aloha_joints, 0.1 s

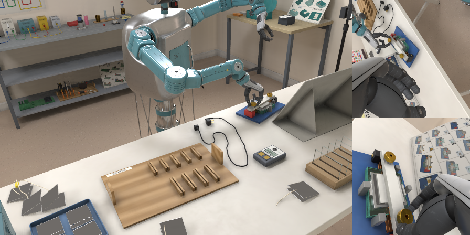R joints 72 27 -76 89 50 -61 35, 560 -67 72, 0 0 -100, 88 48 0, 11, tips 16 28 124, 15 65 125, 6 44 69. L joints 122 75 -105 107 102 -63 -78, 496 368 271, 61 29 -73, 0 93 36, 22, tips 15 -28 124, 24 -65 125, 7 -66 125. Torso joints 388. Base. Camera 959 -1382 785, -47 73 -50, 86 51 -6
[2.135, 1.315, -1.836, 1.866, 1.780, -1.105, -1.361, 0.23, 0.015, -0.028, 0.124, 0.024, -0.065, 0.125, 0.007, -0.066, 0.125, 1.250, 0.475, -1.333, 1.546, 0.873, -1.060, 0.609, 0.12, 0.016, 0.028, 0.124, 0.015, 0.065, 0.125, 0.006, 0.044, 0.069, 0.388, 0.000, 0.000, 0.000]

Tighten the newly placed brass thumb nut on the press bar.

[2.135, 1.315, -1.836, 1.866, 1.780, -1.105, -1.361, 0.23, 0.015, -0.029, 0.124, 0.024, -0.065, 0.125, 0.007, -0.065, 0.125, 1.250, 0.474, -1.334, 1.546, 0.873, -1.061, 0.609, 0.17, 0.018, 0.024, 0.124, 0.015, 0.069, 0.125, 0.006, 0.044, 0.068, 0.388, 0.000, 0.000, 0.000]
